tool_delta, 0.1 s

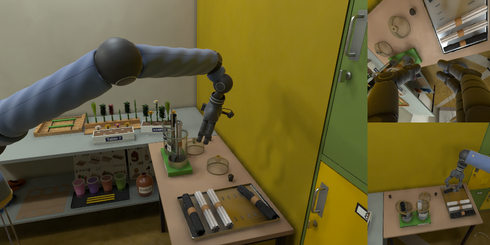R 80 525 1072, -25 95 21, -25 15 -96, 38, tips 0 -31 177, 15 30 178, -15 29 178. Base. Camera 1603, -1 39 92, 100 2 0

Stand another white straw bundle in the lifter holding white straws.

R543544513498495528500t500500500i500500500m500500500 B500500500
